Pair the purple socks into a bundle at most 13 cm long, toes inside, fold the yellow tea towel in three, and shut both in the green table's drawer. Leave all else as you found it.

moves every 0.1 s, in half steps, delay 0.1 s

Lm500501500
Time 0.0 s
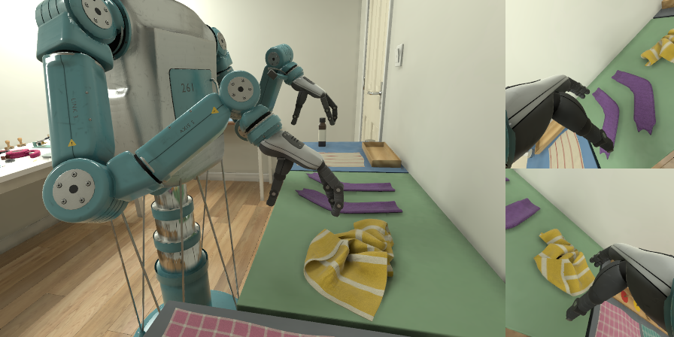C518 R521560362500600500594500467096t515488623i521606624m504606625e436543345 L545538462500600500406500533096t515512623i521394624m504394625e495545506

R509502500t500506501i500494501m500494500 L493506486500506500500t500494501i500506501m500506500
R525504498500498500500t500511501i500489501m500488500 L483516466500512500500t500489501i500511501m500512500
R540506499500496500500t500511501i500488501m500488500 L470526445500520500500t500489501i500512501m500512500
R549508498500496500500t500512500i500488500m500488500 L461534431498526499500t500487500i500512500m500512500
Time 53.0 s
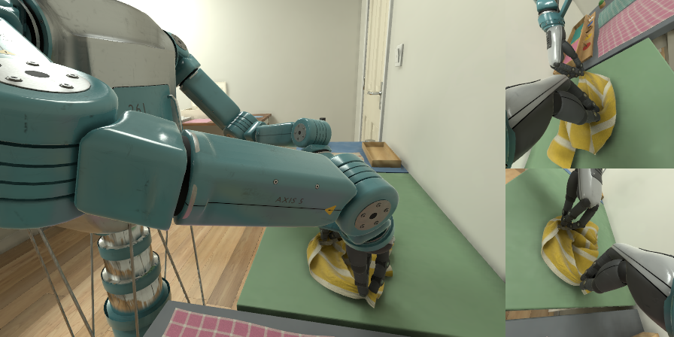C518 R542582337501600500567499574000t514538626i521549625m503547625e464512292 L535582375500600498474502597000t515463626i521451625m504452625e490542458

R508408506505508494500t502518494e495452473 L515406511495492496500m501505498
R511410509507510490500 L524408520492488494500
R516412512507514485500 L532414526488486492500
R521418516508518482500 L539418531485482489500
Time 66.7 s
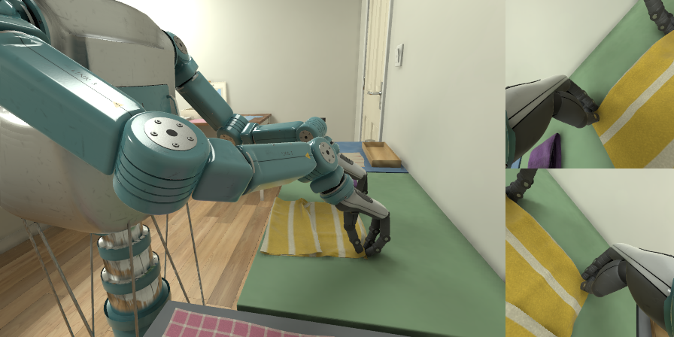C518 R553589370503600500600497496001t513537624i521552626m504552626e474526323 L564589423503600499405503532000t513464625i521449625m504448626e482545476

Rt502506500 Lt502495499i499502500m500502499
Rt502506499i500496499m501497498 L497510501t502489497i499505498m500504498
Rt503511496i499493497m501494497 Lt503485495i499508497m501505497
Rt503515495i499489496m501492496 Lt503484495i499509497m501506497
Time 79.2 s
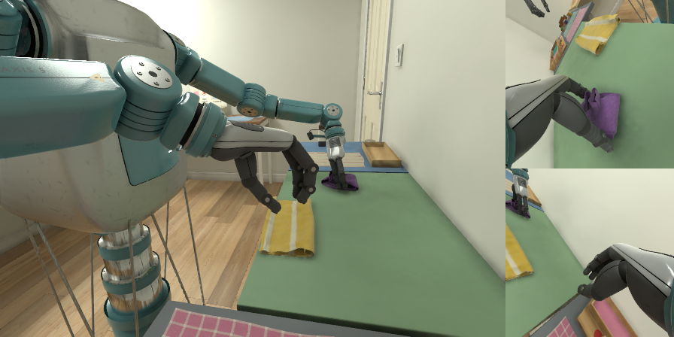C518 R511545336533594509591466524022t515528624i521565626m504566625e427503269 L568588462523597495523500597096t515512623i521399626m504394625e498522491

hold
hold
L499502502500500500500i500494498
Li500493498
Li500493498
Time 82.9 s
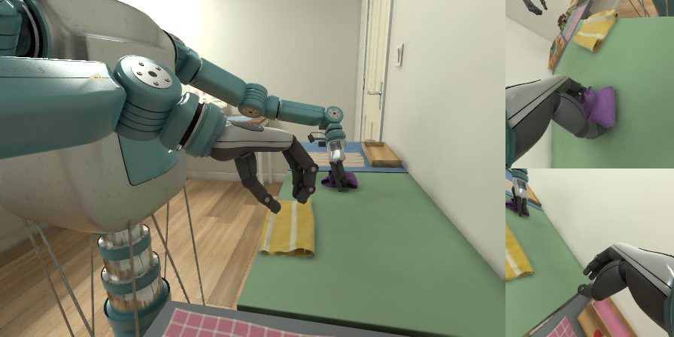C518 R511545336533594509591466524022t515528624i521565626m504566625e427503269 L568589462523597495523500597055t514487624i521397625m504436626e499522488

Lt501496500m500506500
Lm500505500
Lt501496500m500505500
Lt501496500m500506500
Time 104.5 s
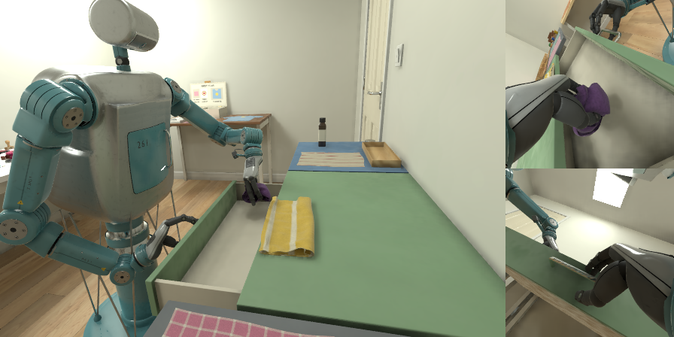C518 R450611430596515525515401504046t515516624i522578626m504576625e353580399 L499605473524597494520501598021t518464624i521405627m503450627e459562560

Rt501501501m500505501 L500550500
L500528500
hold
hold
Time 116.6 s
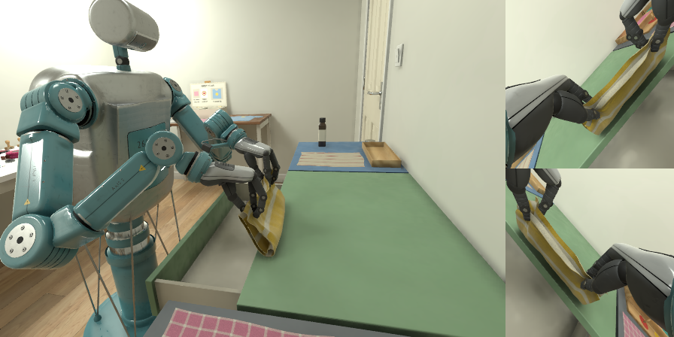C518 R497572382532595501595468504000t513538625i518552626m505553625e400570356 L507572426528595485417532545000t516460625i526449626m503450626e461572506

R484568501502496496500 L485570500499504497500
R496586500500498500500 L497586501
R497586501500498500500 L497586501
R488578503500498500500 L488578503500502500500
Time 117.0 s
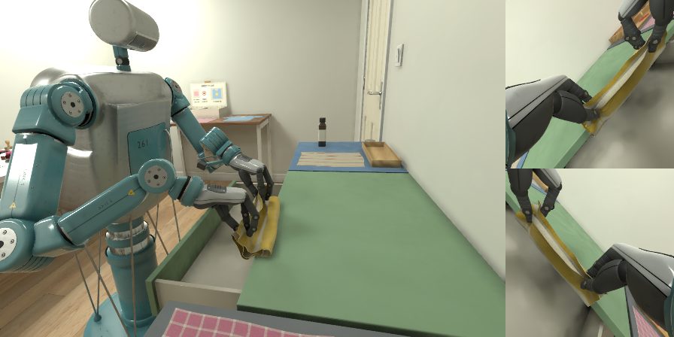C518 R492584383534594503594466507000t513538625i518552626m505553625e389573358 L503584426530594483419534548000t516460625i526449626m503450626e455577512

R475568506499498502500 L475568506501502503500e475516526
R458552509498500504500 L458550509e474516523
R448538513500500504500 L448538513501500503500
R445534514500500504500 L445536514502500505500
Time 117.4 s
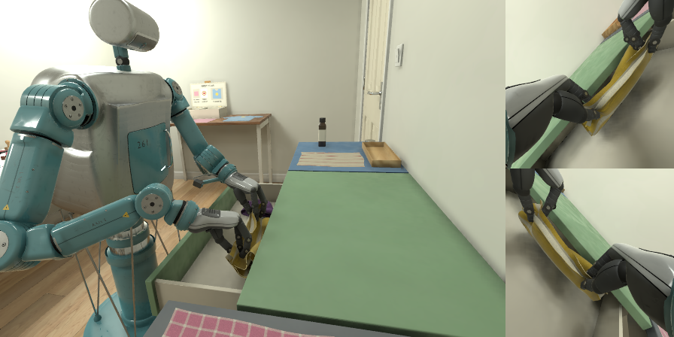C518 R486599384533595503594467508000t513538625i518552626m505553625e380575361 L496599428528594483419533548000t516460625i526449626m503450626e449581517

R450538512499500506500 L448538511504500506500
R458544509500500509500 L458544509506500507500
R468548507500500509500 L465548508506500507500
R475546506498500508500 L475546506506500507500
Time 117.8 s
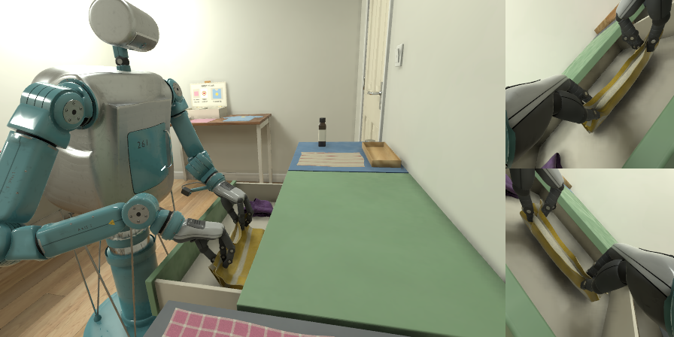C518 R476608386528596503596472508000t513538625i518552626m505553625e370574364 L486608430524596486418528549000t516460625i526449626m503450626e442584520

R481538507498500508500 L482540505504500506500
R489522504 L490522502
R497508501
hold
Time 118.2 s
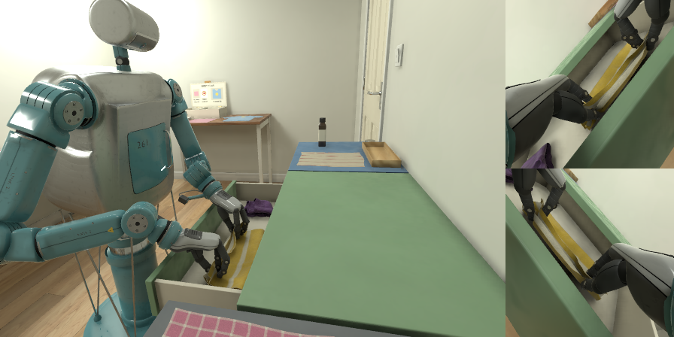C518 R473614388524597502597476508000t513538625i518552626m505553625e368574366 L483614431521597488417525550000t516460625i526449626m503450626e439585521

R500500500
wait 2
R498500499 L498500499i494515494
R496498500t503515494i502489496m500498498 L496498500t500485494i494510496m501502498
R493498501t502501498i502504500m499507500 L493498501t499500498i494497499m501492499
R493498501t502490499i502509499m499514500 L492498503t499512499i496485500m501487500
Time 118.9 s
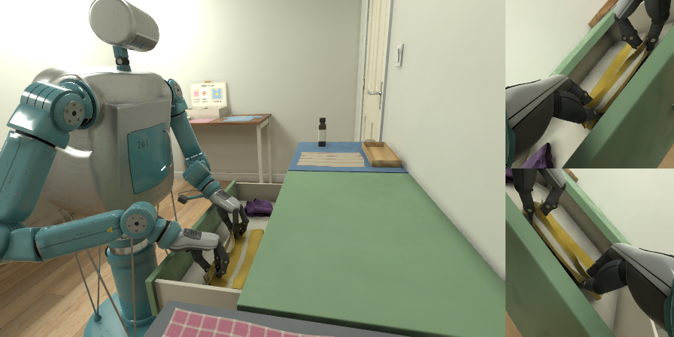C518 R472614388524597502597476508000t514539625i520552626m505553625e367574365 L482614431521597487417525550000t515460625i525449626m503449626e438585521

R493498501t501487500i500516500m500514500 L492498503t501515499i499483499m501485499e505498504
R493498501t500486500i501515499 L493498501t501515500i499484499m500488500e505498504
R492498503t500493500i500509500 L495498502t501507500i499493500m500494500
R492494503t500498500i500502499 L492496503t500502500i499499500
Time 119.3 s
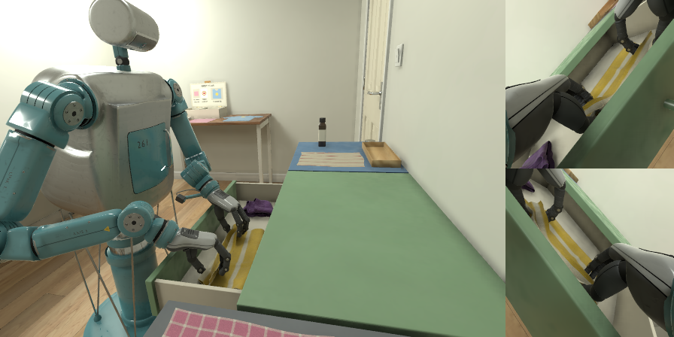C518 R471614388524597502597476508023t515528624i521566626m504567625e366574366 L481614431521597488417525550023t515472624i522434625m504434625e439585521

R482480505i500499500 L485482504t500499500
R475460506500498496500 L478464505
R478434510502496486500t500504500 L479440508501504503500
R485416513504494478500t501509498i500497499m500498499 L487420509503506503500
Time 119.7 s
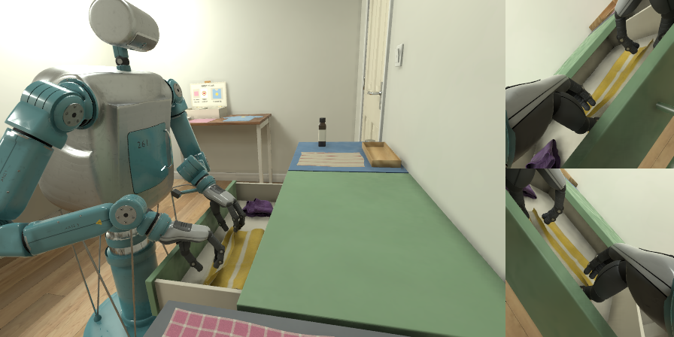C518 R467608389526596502596474509027t515526624i521567625m504568625e362572365 L477608432521597487417525550027t515474624i521432625m504432625e437586522

R485416517504492471500t500500501i500500501m500499500 L499410513503508503500e531490486
R481430522505490465500t500497501i500501501 L503408517502510505500e540486485
R469458530506490463500t499495501 L512416532504516506500
R456484537506492463500 L519424549506520505500
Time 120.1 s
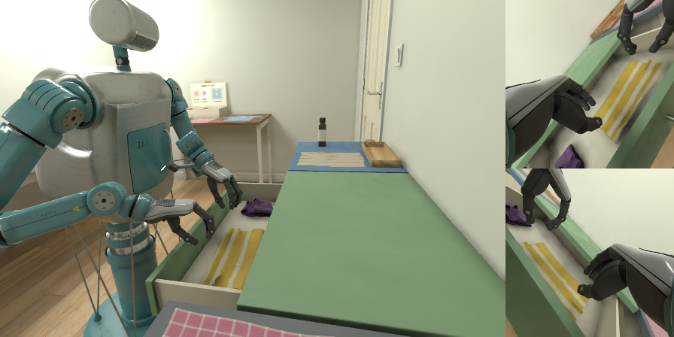C518 R464591393547588508587453514024t515527625i521567626m504567625e353566364 L476590436517598487420521556026t515474624i521432625m504432625e442584519

R448498540506494463500 L528438564508522506500
R446504541508494464500 L533450572509524509500
R446508541508494464500 L535458578509524509500
R448508542508494464500 L535460578510526507500
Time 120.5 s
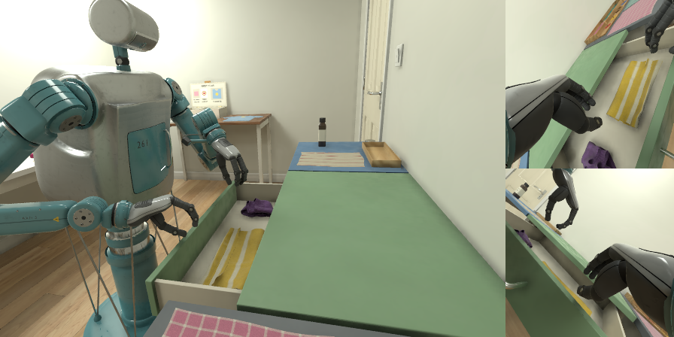C518 R454590402567573515571431514026t515526624i521567626m504567625e337559373 L482578449510599491430514570026t515474624i521432625m504432625e452579525

R447508544509494462500 L535460578510526507500
R450514541508494464500 L536458576507526508500
R462540531507496466500 L536460576507524508500e537456559
R475568521508496468500 L533462572509524509500e540442571
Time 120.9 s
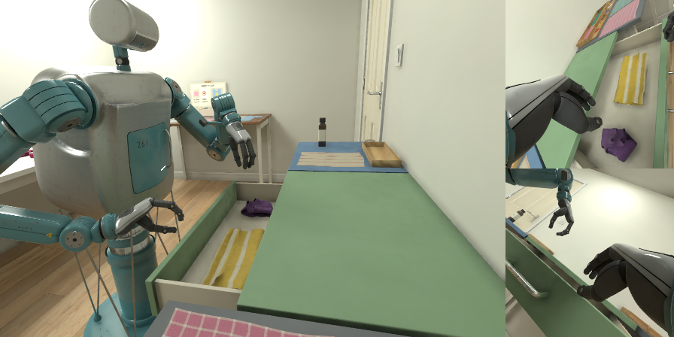C518 R443592410583552521551415512026t515526624i521568626m504567625e331555381 L489569466504600495443506582026t515474624i521432625m504432625e460573538

R489586510506498472500 L527468561508520506500e531446563
R498592504506498478500 L520474547505516504500
R503580499505498485500 L511488525503508503500
R503560499503500488500 L505496509
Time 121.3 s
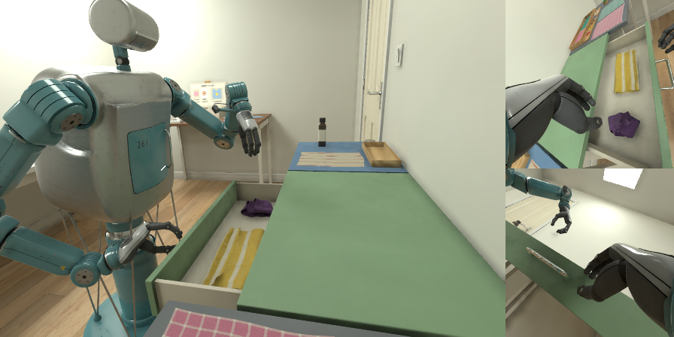C518 R441609413591534524533406509026t515526624i521568626m504567625e339566386 L494563478500600499455501589026t515474624i521432625m504432625e466563550

R501534498
L500500500500500500500
hold
hold
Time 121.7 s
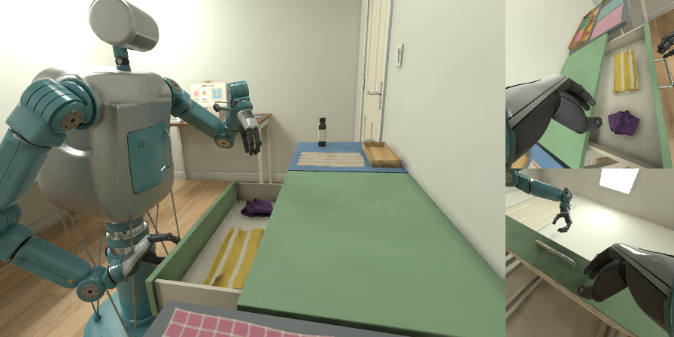C518 R442615412592530524529405508026t515526624i521568626m504567625e345572388 L494562478500600500455500589026t515474624i521432625m504432625e467562550

hold
hold
L498502499
hold
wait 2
